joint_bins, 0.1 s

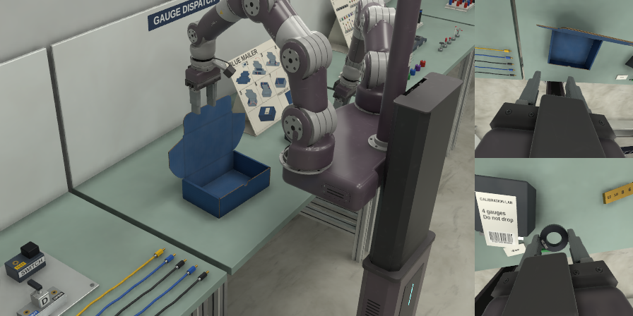R joints 55 57 29 65 24 23 -78, 369 -560 107, 20 0 -98, 3 -100 1, 54. L joints -10 9 34 86 3 49 4, 455 111 367, 3 -4 -100, -7 -100 4, 52. Torso joints 881. Base. Camera -586 1309 1174, 52 -67 -53, -79 -62 2

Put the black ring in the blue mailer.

121 109 141 143 143 118 121 119 128 128 128 128 128 128 128 140 128 128 128 128
